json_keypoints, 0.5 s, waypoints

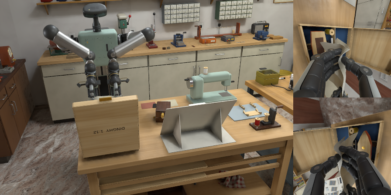R 619 -83 1005, 73 -2 -68, -68 4 -73, 1, tips 0 -12 145, 23 1 146, 0 7 148, -23 0 147. L 623 70 1002, 73 -4 -68, 68 -2 73, 0, tips 0 6 143, 23 -8 145, 0 -12 147, -23 -8 145. Base. Camera 2137 -17 1675, -89 17 -41, 20 98 -4
{"right": {"points": [531.2, -80.5, 1086.9, 626.0, -83.0, 1012.6, 611.7, -82.3, 997.3], "thumb": [0.0, -11.6, 145.0], "index": [23.0, 1.3, 145.8], "middle": [0.0, 7.0, 147.6], "ring": [-23.0, 0.0, 146.7]}, "left": {"points": [535.4, 74.6, 1084.3, 629.7, 70.1, 1009.6, 615.9, 70.6, 994.8], "thumb": [0.0, 6.1, 143.2], "index": [23.0, -7.9, 145.3], "middle": [0.0, -11.8, 147.2], "ring": [-23.0, -7.6, 145.4]}, "base": [0.0, 0.0, 0.000]}

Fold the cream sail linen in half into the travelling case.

{"right": {"points": [617.1, -83.6, 1071.4, 722.7, -84.2, 1013.5, 711.7, -83.9, 996.8], "thumb": [0.0, -5.2, 142.2], "index": [23.0, 1.1, 145.8], "middle": [0.0, 0.4, 144.9], "ring": [-23.0, -3.2, 145.1]}, "left": {"points": [616.0, 71.4, 1067.7, 721.2, 69.4, 1009.2, 710.0, 69.2, 992.6], "thumb": [0.0, 3.8, 142.0], "index": [23.0, -7.3, 144.6], "middle": [0.0, -7.4, 145.7], "ring": [-23.0, -6.6, 144.8]}, "base": [0.0, 0.2, 0.000]}
